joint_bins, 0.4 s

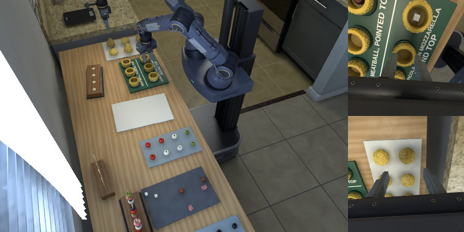R joints 28 39 13 53 -28 82 -15, 551 -471 172, 0 0 -100, -1 -100 0, 67. L joints -41 55 11 84 -26 60 -13, 387 -149 94, 0 0 -100, -98 -20 0, 33. Torso joints 536. Base. Camera 718 1142 1191, -23 -59 -78, -93 36 0

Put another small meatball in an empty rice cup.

128 128 128 128 128 128 128 155 149 86 113 180 133 108 150 76 128 128 128 128
